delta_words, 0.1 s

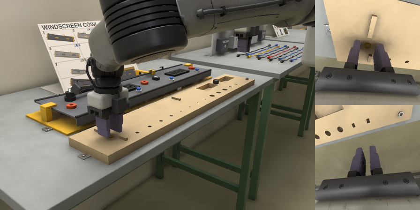R 352 190 1199, 0 100 0, 69 0 73, 13. L -117 320 694, 0 100 -1, 62 0 78, 31. Base. Camera 344, 1 34 94, 100 -2 0

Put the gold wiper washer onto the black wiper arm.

R right 0 L down 12 tipaway 0
